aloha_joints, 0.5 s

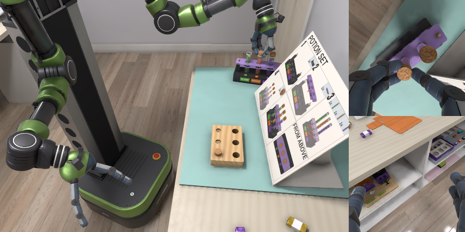R joints 59 -19 116 62 -94 33, 400 -420 89, 76 -20 -62, -26 -97 0, 126, tips 0 -75 146, 12 74 147, -12 74 147. L joints 17 22 92 31 -88 130, 619 330 139, 2 2 -100, 78 -62 0, 12, tips 0 14 144, 12 -15 146, -12 -15 146. Torso joints 648. Base. Camera 753 -617 705, -37 61 -70, 89 44 -8
[0.303, 0.379, 1.611, 0.549, -1.533, 2.266, 0.09, 0.000, 0.014, 0.144, 0.012, -0.015, 0.146, -0.012, -0.015, 0.146, 1.030, -0.331, 2.025, 1.082, -1.644, 0.569, 1.00, 0.000, -0.075, 0.146, 0.012, 0.074, 0.147, -0.012, 0.074, 0.147, 0.648, 0.000, 0.000, 0.000]

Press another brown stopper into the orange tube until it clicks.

[0.302, 0.381, 1.618, 0.548, -1.547, 2.275, 0.12, 0.000, 0.016, 0.144, 0.012, -0.017, 0.146, -0.012, -0.017, 0.146, 1.030, -0.331, 2.029, 1.082, -1.646, 0.573, 1.00, 0.000, -0.075, 0.146, 0.012, 0.074, 0.147, -0.012, 0.074, 0.147, 0.647, 0.000, 0.000, 0.000]
